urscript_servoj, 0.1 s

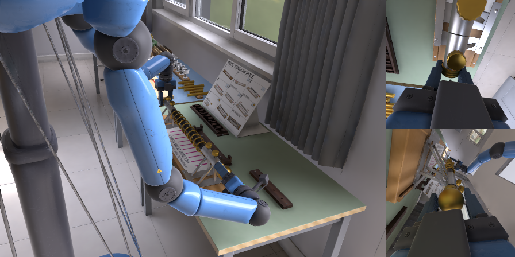R joints 13 7 61 87 -97 118, 456 -76 112, 10 100 0, -63 6 77, 59. L joints 39 37 57 0 -94 -135, 519 570 109, 0 0 -100, -100 10 0, 38. Torso joints 696. Base. Camera -113 -860 781, 43 77 -46, 88 -47 4
servoj([0.2299, 0.1256, 1.0627, 1.5240, -1.6924, 2.0661]) # right
rq_move(94) # right
servoj([0.6789, 0.6391, 0.9909, 0.0006, -1.6361, -2.3479]) # left
rq_move(153) # left
set_torso([0.696])
set_base([0.000, 0.000, 0.0000])

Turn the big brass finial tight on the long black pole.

servoj([0.2298, 0.1269, 1.0608, 1.5225, -1.6923, 1.5431]) # right
servoj([0.6787, 0.6386, 0.9936, 0.0008, -1.6378, -2.3481]) # left
rq_move(178) # left
set_base([0.000, 0.000, -0.0001])
